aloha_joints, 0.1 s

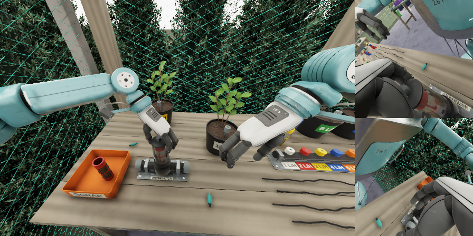R joints 106 67 -67 130 126 -76 -29, 350 -177 234, 0 0 -100, -10 100 0, 58, tips 15 10 125, 21 83 126, 4 83 126. L joints 112 26 -94 89 129 -72 -63, 471 31 160, 1 1 -100, 50 86 1, 56, tips 15 -11 124, 21 -83 125, 3 -81 125. Torso joints 196. Base. Camera 203 -7 482, 79 -7 -61, -9 -100 0
[1.949, 0.450, -1.635, 1.553, 2.254, -1.249, -1.091, 0.58, 0.015, -0.011, 0.124, 0.021, -0.083, 0.125, 0.003, -0.081, 0.125, 1.850, 1.168, -1.165, 2.263, 2.197, -1.327, -0.505, 0.61, 0.015, 0.010, 0.125, 0.021, 0.083, 0.126, 0.004, 0.083, 0.126, 0.196, 0.000, 0.000, 0.000]

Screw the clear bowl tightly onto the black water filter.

[2.069, 0.573, -1.759, 1.802, 2.092, -0.908, -0.543, 0.59, 0.015, -0.011, 0.124, 0.021, -0.082, 0.125, 0.003, -0.082, 0.125, 1.853, 1.168, -1.163, 2.264, 2.198, -1.329, -0.503, 0.61, 0.015, 0.010, 0.124, 0.021, 0.084, 0.126, 0.004, 0.083, 0.126, 0.195, 0.000, 0.000, 0.000]
